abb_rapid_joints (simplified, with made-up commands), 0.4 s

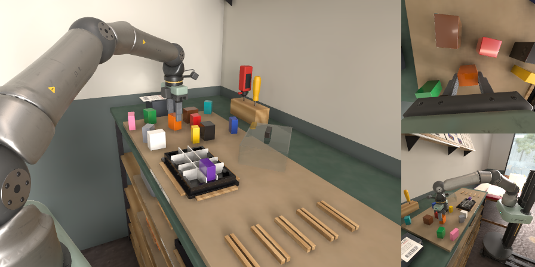R joints -42 63 -33 49 31 75 24, 649 344 69, 0 0 -100, -13 -99 0, 43. Torso joints 510. Base. Camera 37 -386 401, 66 64 -39, 70 -71 1
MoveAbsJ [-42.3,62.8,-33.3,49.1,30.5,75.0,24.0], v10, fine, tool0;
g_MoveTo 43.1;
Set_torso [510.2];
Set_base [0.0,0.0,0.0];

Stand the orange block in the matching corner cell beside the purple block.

MoveAbsJ [-46.7,48.9,-38.0,68.7,29.4,71.8,19.0], v300, fine, tool0;
g_MoveTo 33.1;
Set_base [-0.2,0.1,0.0];
